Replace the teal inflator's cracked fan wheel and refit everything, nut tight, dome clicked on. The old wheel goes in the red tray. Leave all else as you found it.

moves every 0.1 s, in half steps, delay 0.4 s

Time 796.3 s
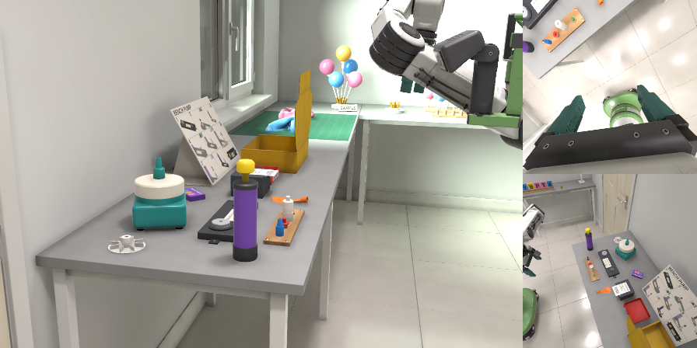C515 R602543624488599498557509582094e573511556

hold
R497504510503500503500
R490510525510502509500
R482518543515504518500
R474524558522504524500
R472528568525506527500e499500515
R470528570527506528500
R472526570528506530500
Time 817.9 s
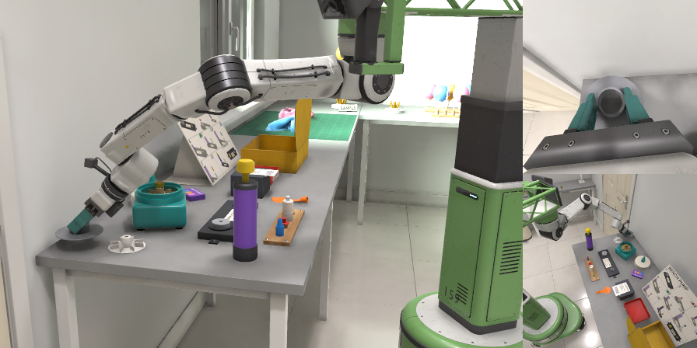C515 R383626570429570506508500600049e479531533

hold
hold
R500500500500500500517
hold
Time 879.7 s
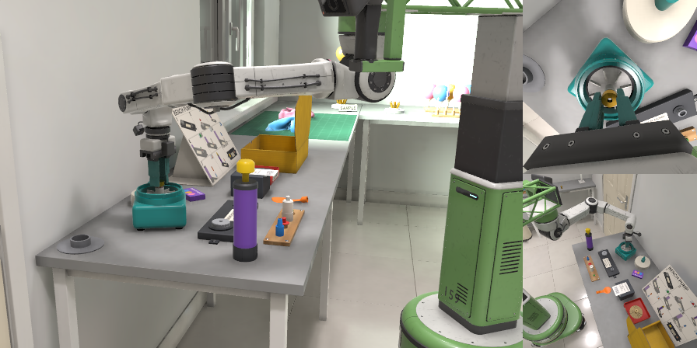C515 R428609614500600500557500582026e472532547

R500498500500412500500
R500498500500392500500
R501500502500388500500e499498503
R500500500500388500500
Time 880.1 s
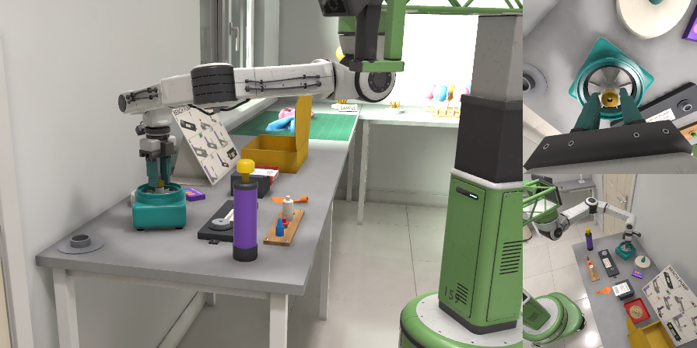C515 R428609614500600500559500581036e473533547

R500498500500390500500e500494500
R502500499500390500500
R501500502500388500500e499494503
R500500500500388500500
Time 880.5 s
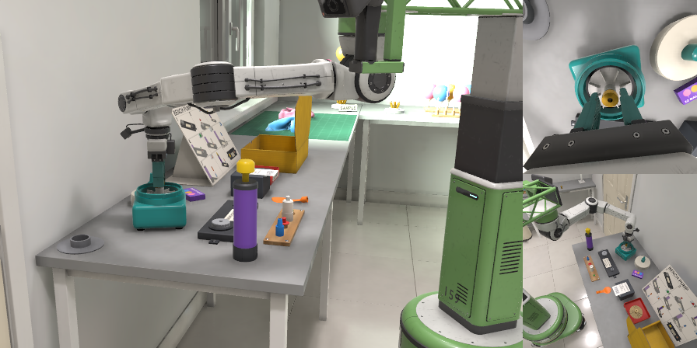C515 R428609614500600500480500598036e472532547

R500498500500388500500e500494500
R502498499500388500500
R500498500500388500500e497492503
R500500500500388500500
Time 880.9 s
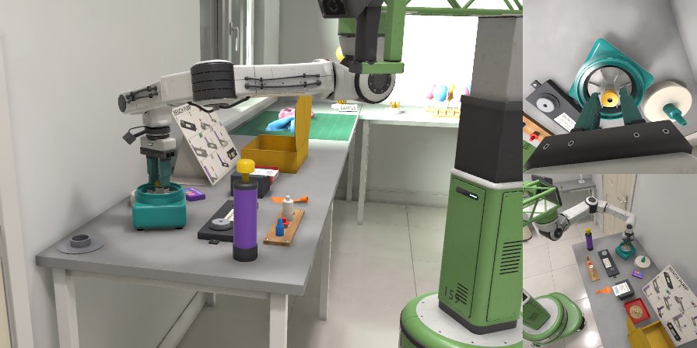C515 R428609614500600500420500560036e472531547

R501500502500388500500e499494503
R502500499500390500500
R500498500500390500500e500494500
R500498500500388500500
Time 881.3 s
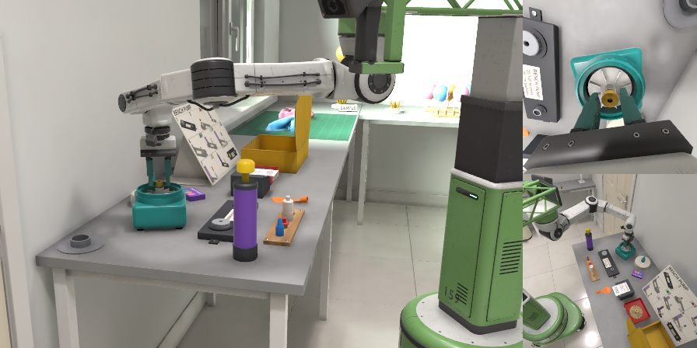C515 R428609614500600500402500482036e472530548

R500498500500388500500
R500500500500388500500
R500500500500388500500
R501498502500388500500
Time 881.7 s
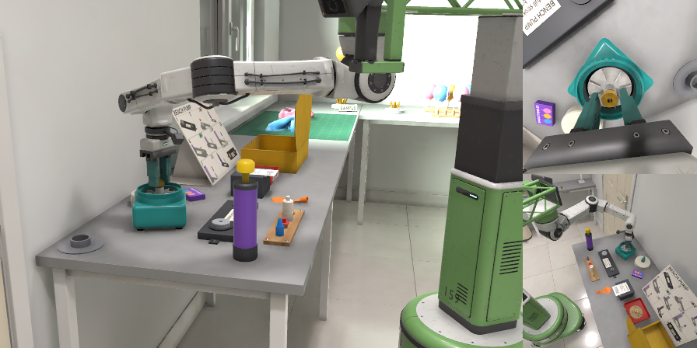C515 R428609614500600500456500410036e472529548

R500498500502388499500
R500500500500388500500
R500500500500388500500
R501500502500390500500
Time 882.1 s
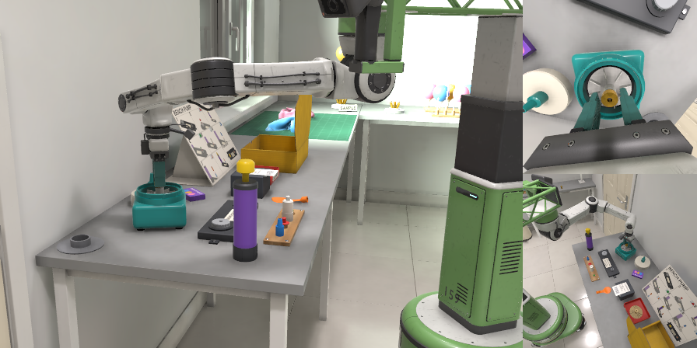C515 R428609614500600500536500407036e472530548

R502500499500390500500
R502498499500388500500
R500498500500396500500
R500498500500434500500
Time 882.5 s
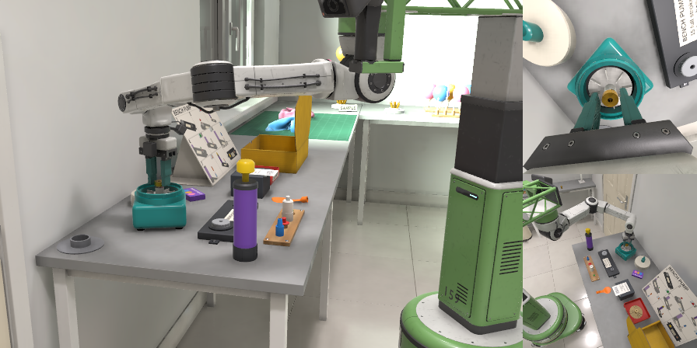C515 R428609614500600500593500464036e472532548

R500500500
R500500500500496500500
R500500500500500500464
hold
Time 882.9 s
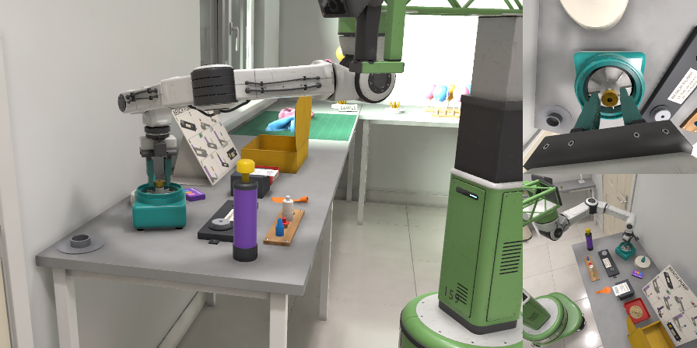C515 R428608614500600500595500532036e473534547

hold
hold
hold
hold
hold
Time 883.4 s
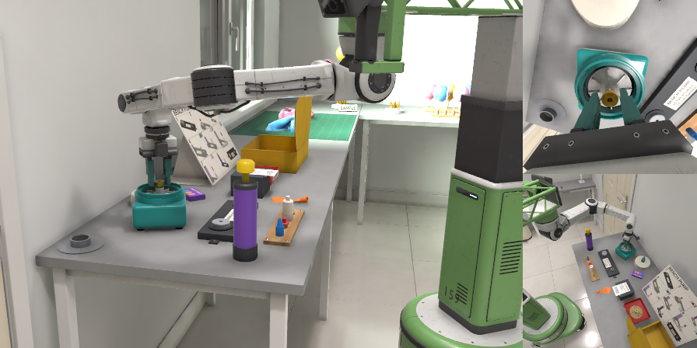C515 R428608614500600500590500543036e473534547

hold
R500498500500546500500
R500500500500592500500e499500503
R500500500500610500500
R500500500500612500500
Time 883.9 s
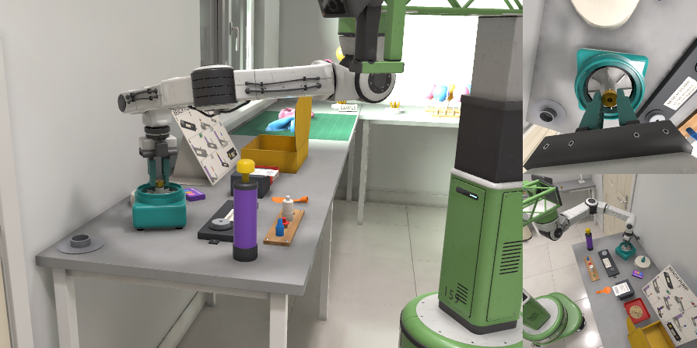C515 R428609614500600500591500542026e473534547

R500500500500612500500e500500500
R500500500500612500500
R500500500500612500500e500498500
R500500500500612500500
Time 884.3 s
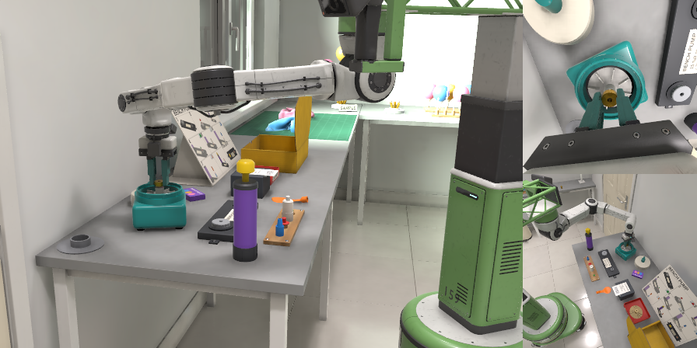C515 R428609614500600500598500480026e473534547

R500500500500612500500e500498500
R500500500500612500500
R500500500500612500500e500500500
R500500500500610500500
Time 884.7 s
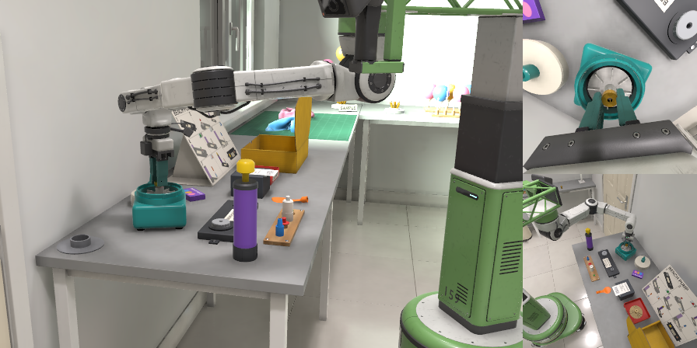C515 R428609614500600500551500414026e473534547

R500500500500612500500e500500500
R500500500500612500500
R500500500500612500500e500498500
R500500500500612500500
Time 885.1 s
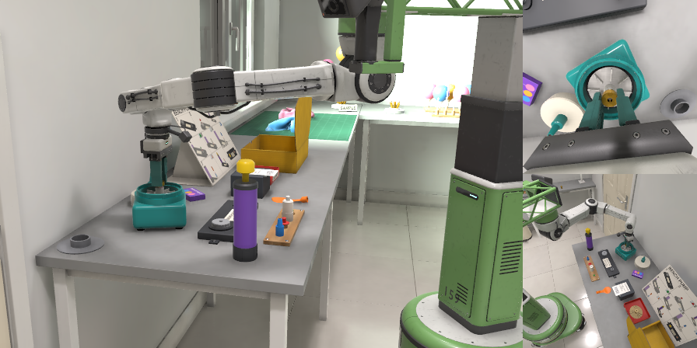C515 R428609614500600500481500402026e473535547

R500500500500612500500e500500500
R500500500500612500500
R500500500500612500500e500500500
R500500500500612500500
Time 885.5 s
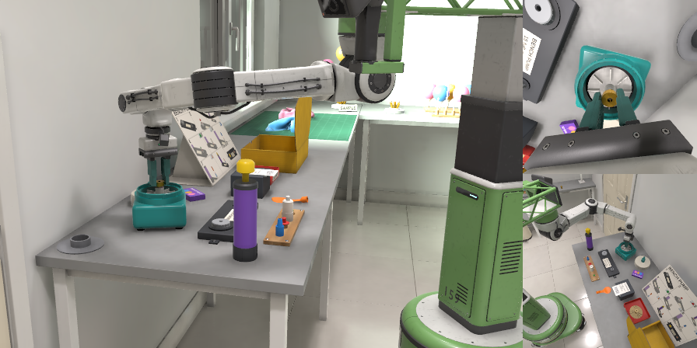C515 R428609614500600500415500447026e473535547

R500500500500612500500e500498500
R500500500500612500500
R500500500500612500500e500498500
R500500500500612500500
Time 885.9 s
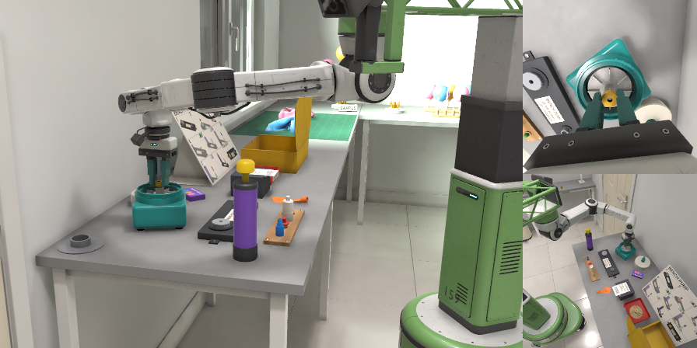C515 R428609614500600500407500537026e473535547

R500500500500612500500
R500500500500612500500e500498500
R500500500500612500500
R500500500500604500510
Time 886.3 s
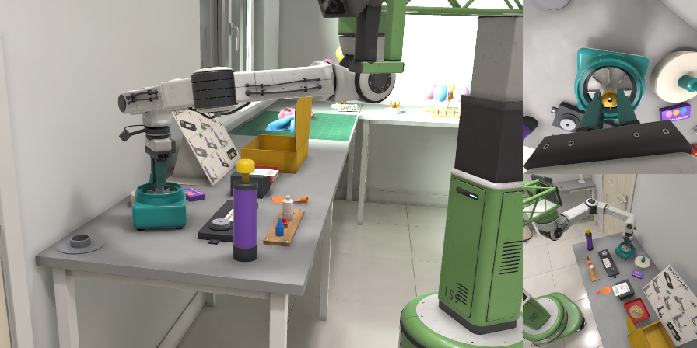C515 R428609614500600500455500589026e473535547

R500500500500564500500
R500500500500524500500
Re500494500
hold
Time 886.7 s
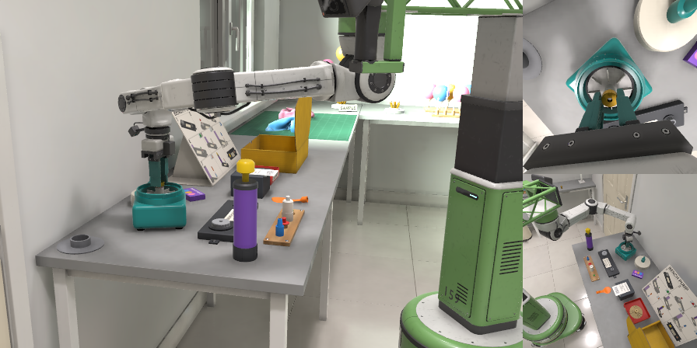C515 R428609614500600500544500590026e473535547

hold
R500498500500492500500
R500498500500454500500
R500498500500412500500e501498497
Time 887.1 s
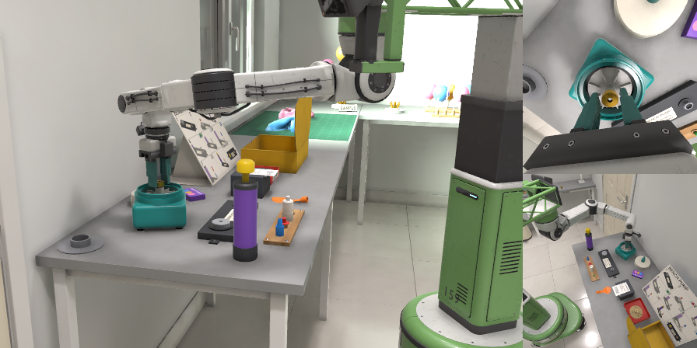C515 R428609614500600500561500579036e473536547

R502500499500392500500
R502500499500390500500e501496497
R500500500500388500500
R500498500500388500500e500498500
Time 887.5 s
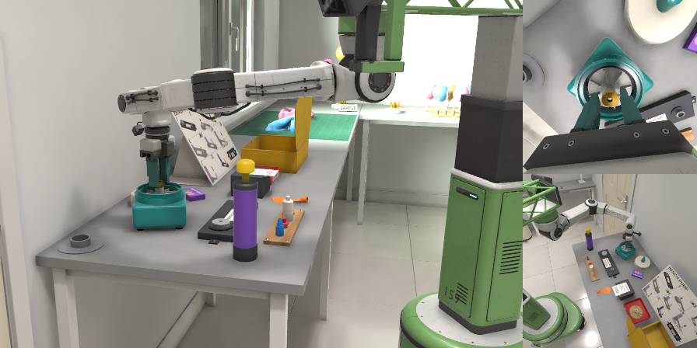C515 R428609614500600500541500591036e473535547

R501500502500388500500
R500498500500388500500e500498500
R500500500499388498500
R500500500499390498500e500496500
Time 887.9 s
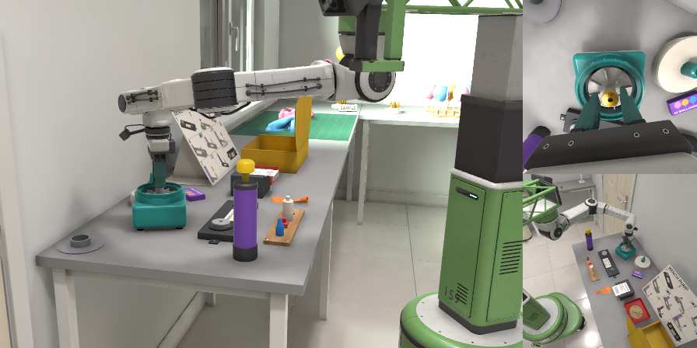C515 R428609614500600500461500592036e473535547

R501500502500390500500
R500498500500388500500e501496497
R500498500500388500500
R500500500500388500500
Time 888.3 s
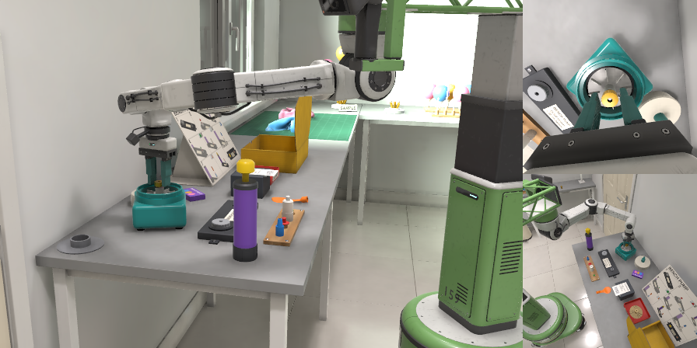C515 R428609614500600500410500543036e473535547

R503500501500388500500e500500500
R502498499500388500500
R500498500500388500500e500496500
R500500500500388500500
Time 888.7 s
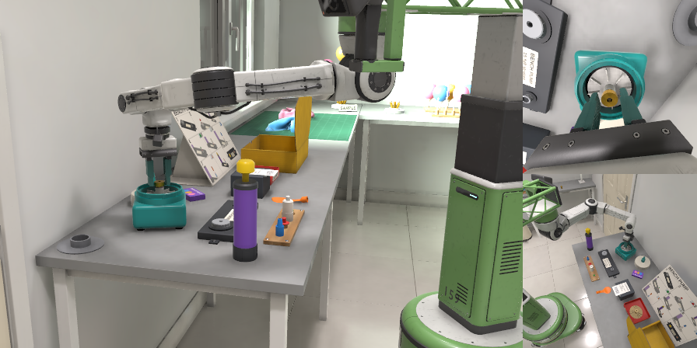C515 R428609614500600500411500454036e473535547

R500500500500390500500e500496500
R500500500500390500500
R500498500500388500500e500500500
R500498500502388499500e501498497
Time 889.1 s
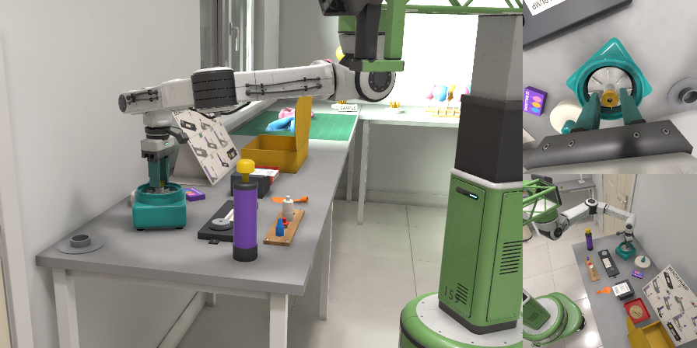C515 R428609614500600500475500403036e473535547

R500498500502388499500
R500500500500388500500e500500500
R500502500500388500500
R500498500500388500500e500498500
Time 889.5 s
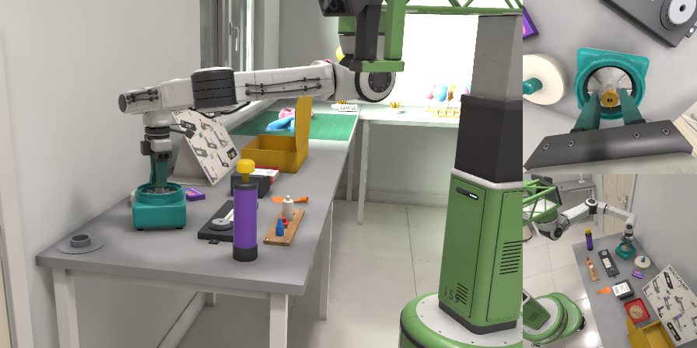C515 R428609614500600500554500416036e473535547

R500498500500388500500
R501500502500396500500e500494500
R503500501500436500500
R500498500500476500500
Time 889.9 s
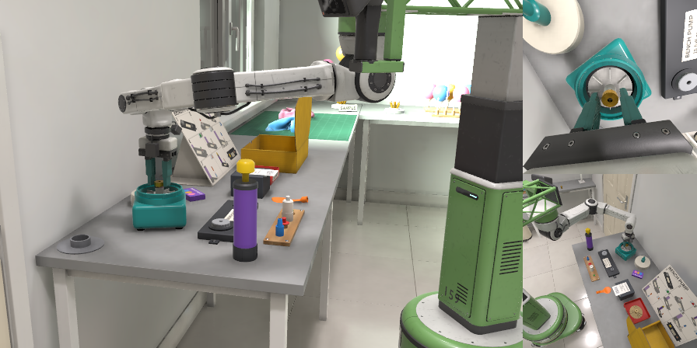C515 R428609614500600500599500483036e473535547

hold
R502500499500500500464
hold
hold
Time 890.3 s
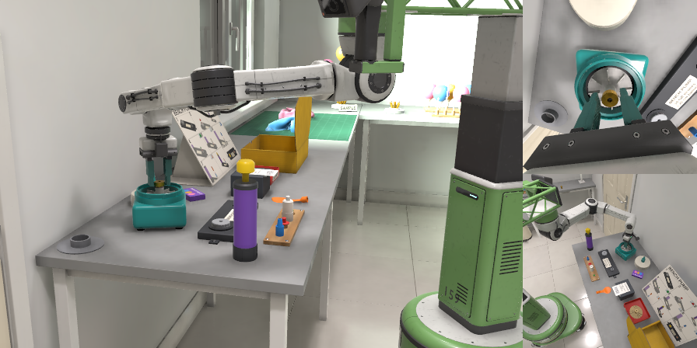C515 R428609614500600500592500540036e473534547

hold
hold
hold
hold
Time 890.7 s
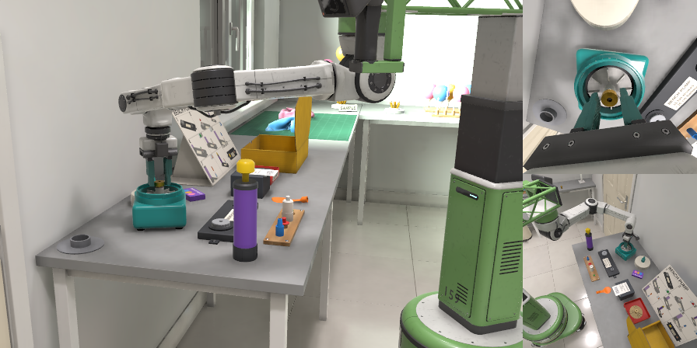C515 R428609614500600500591500542036e473534547

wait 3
R500500500500546500500
R500500500500592500500e500502500
R500500500500610500500
R500500500500612500500e500498500
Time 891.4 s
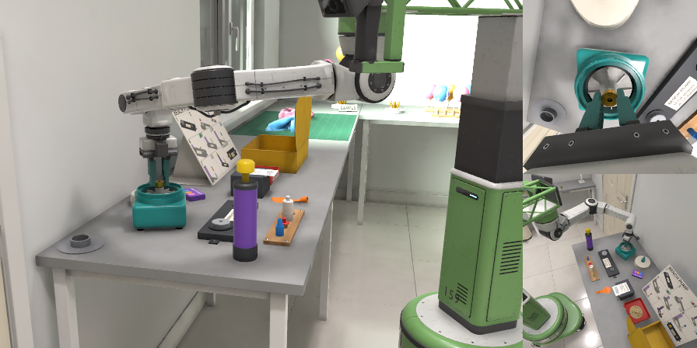C515 R428609614500600500591500542026e473534547

R501500502500612500500
R501500502500612500500
R501500502500612500500e499500503
R500500500500612500500
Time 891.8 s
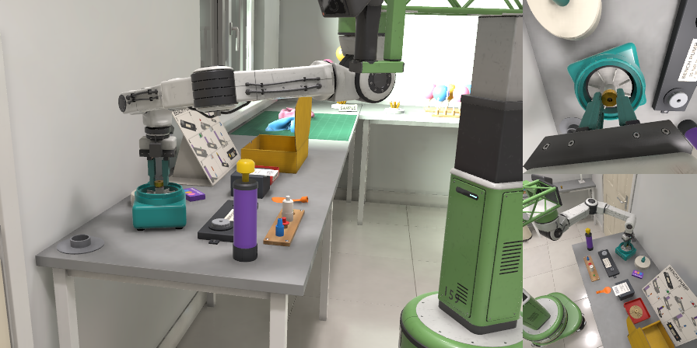C515 R428609614500600500599500490026e473535547

R500500500500612500500e500498500
R502500499500612500500
R502500499500612500500e501498497
R502500499500612500500
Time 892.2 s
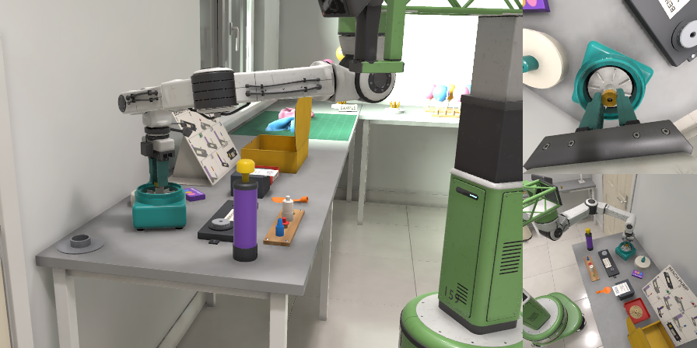C515 R428609614500600500560500420026e473535547

R502500499500612500500
R500500500500612500500e500496500
R500500500500612500500
R500500500500612500500
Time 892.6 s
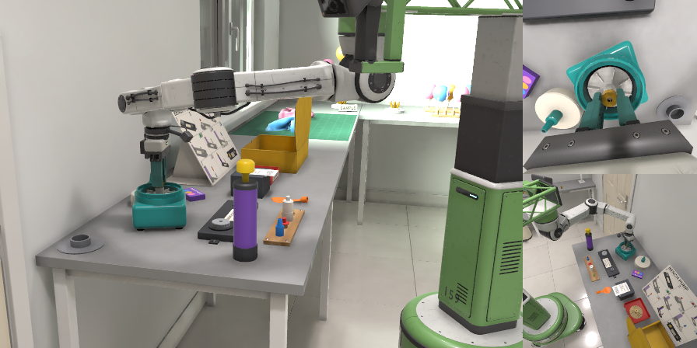C515 R428609614500600500481500402026e473535547

R502500499500612500500e500500500
R502500499500612500500
R500500500500612500500e499498503
R500500500500612500500
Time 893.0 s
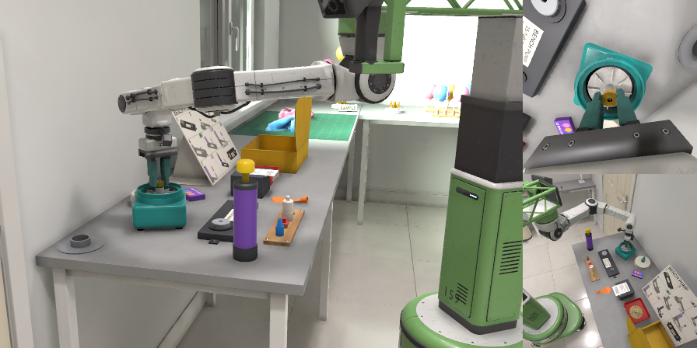C515 R428609615500600500415500448026e473535547

R500500500500612500500
R500500500500612500500e500500500
R500500500500612500500
R500500500500612500500e500496500
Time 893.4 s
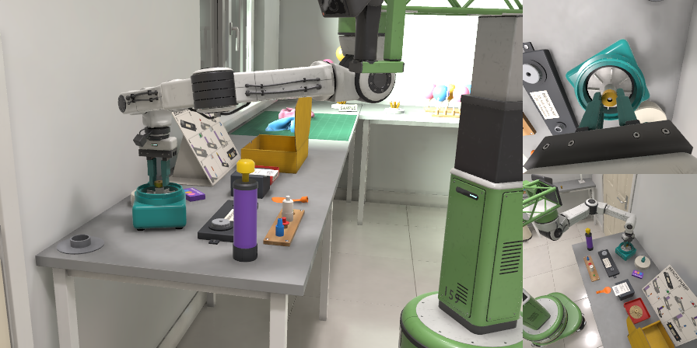C515 R428609615500600500404500528026e473535547

R500500500500612500500
R500500500500612500500e500498500
R500500500500612500500
R500500500500604500510
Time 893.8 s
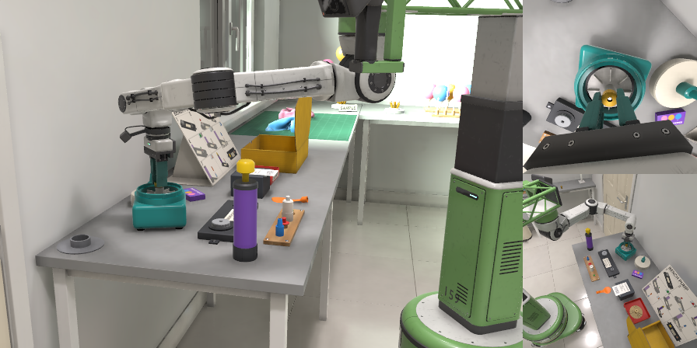C515 R428609614500600500447500585026e473535547

R500500500500566500500e500498500
R500500500500524500500
hold
hold
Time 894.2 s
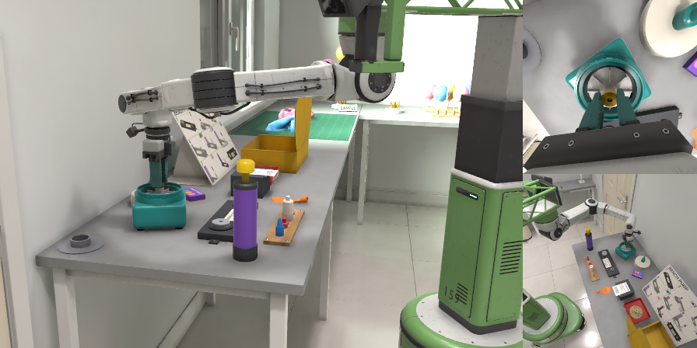C515 R428609614500600500536500593026e473535547

hold
R500498500500492500500
R500498500500454500500
R500498500500414500500e500502500
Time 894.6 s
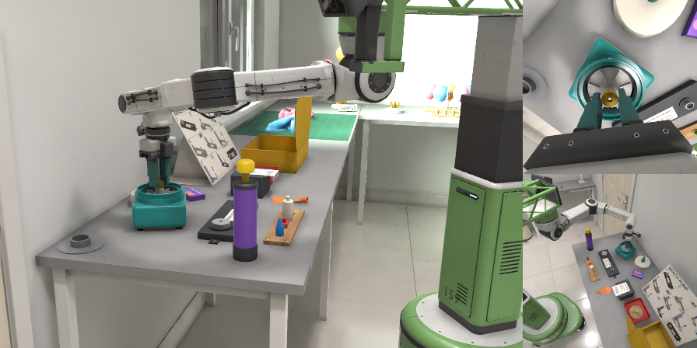C515 R428609614500600500562500579035e473535547

R500500500500394500500
R500500500500390500500e501496497
R502500499500390500500
R500498500500392500500e501496497
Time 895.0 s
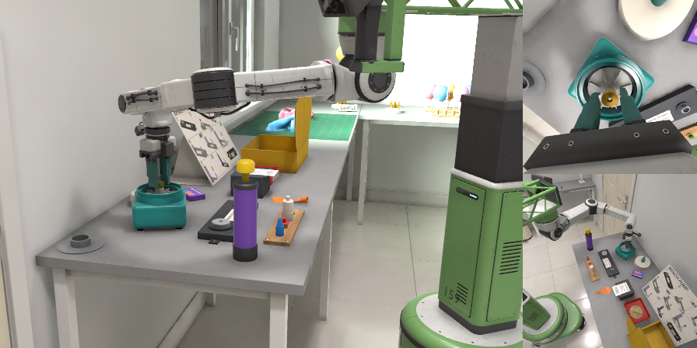C515 R428609614500600500550500587036e473535547

R501500502500390500500
R500500500500390500500e500498500
R500500500500390500500
R500498500500390500500e500498500
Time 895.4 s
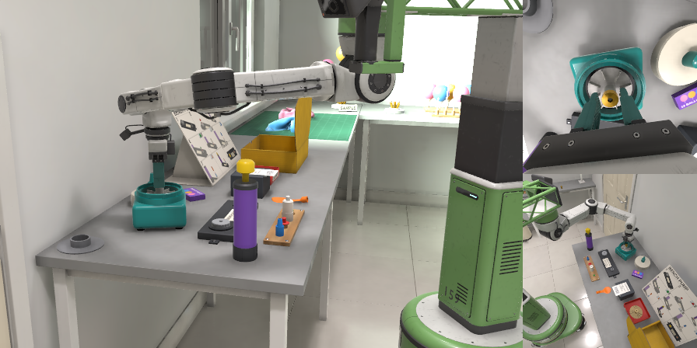C515 R428609614500600500473500596036e473535547

R501500502500390500500
R500498500500390500500e500498500
R502500499500390500500
R500498500500390500500e500496500
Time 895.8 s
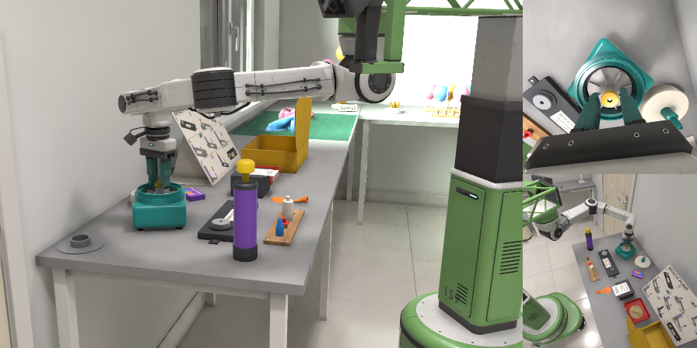C515 R428609614500600500411500546036e473535547

R500500500499390498500
R500498500500390500500e499500503
R500500500500390500500e500498500
R500498500500390500500
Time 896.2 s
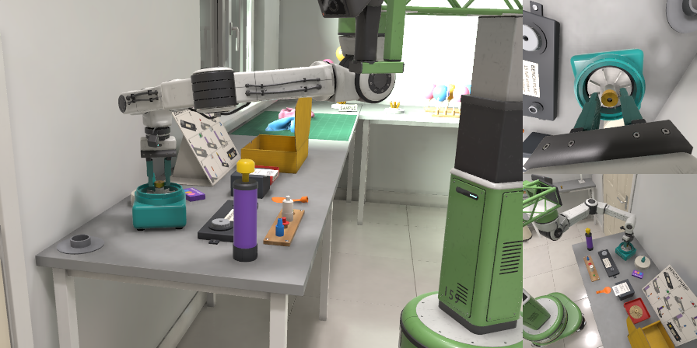C515 R428609614500600500406500467036e473535547

R500500500500390500500e500498500
R503500501500390500500
R503498501500390500500e500496500
R500500500500392500500
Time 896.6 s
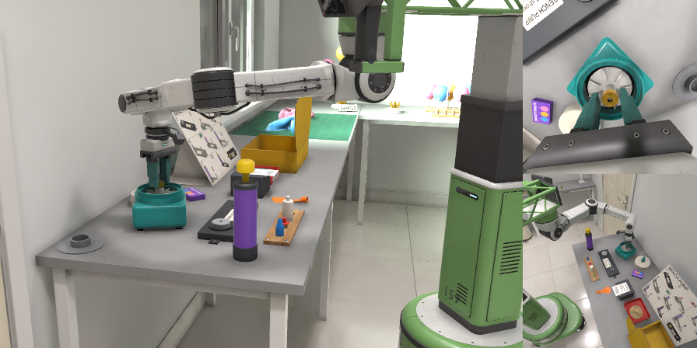C515 R428609614500600500450500413036e473535547

R500498500500392500500e500500500
R500500500500390500500
R500498500500390500500e501496497
R500500500500390500500
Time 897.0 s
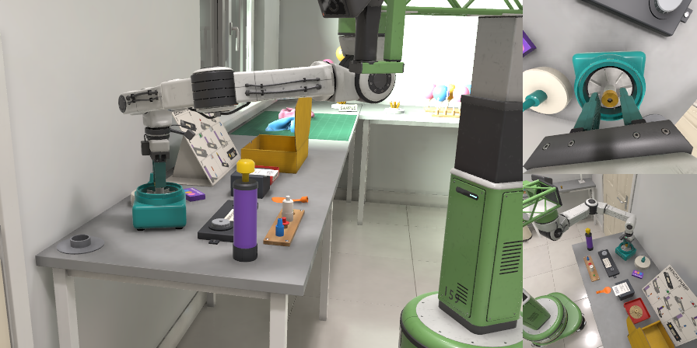C515 R428609615500600500529500404036e473535547

R500498500500390500500e501496497
R500500500500398500500
R500500500500436500500
R503500501500476500500
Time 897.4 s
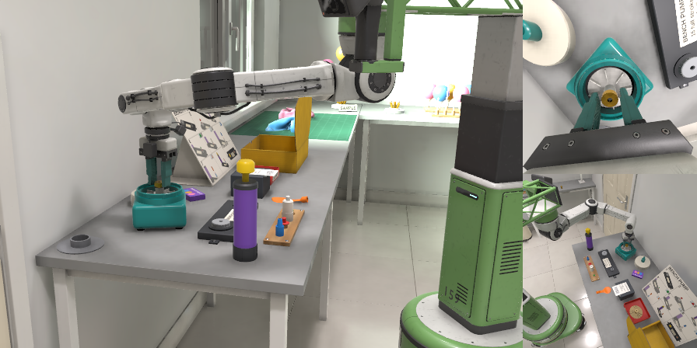C515 R428609614500600500589500455036e473535547

hold
R500498500501500502464
hold
R500500500500500500500
